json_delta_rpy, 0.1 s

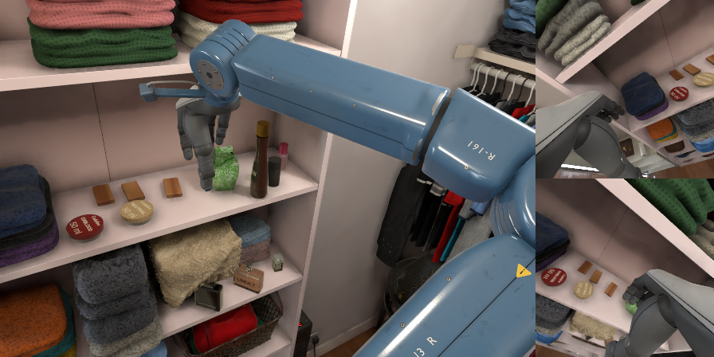R 606 -367 1668, 1 -2 -100, 100 1 1, 96, tips 21 8 177, 30 126 178, 6 125 178, -18 126 173, -39 129 154. L 469 31 1688, 0 0 -100, -94 -34 0, 136, tips 21 16 175, 30 -148 177, 6 -149 178, -18 -150 173, -40 -147 146. Camera -38 -232 2057, 77 -35 -53, -37 -93 7

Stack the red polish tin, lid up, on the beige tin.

{"right": {"position": {"x": 5.2, "y": 21.9, "z": -9.6}}}
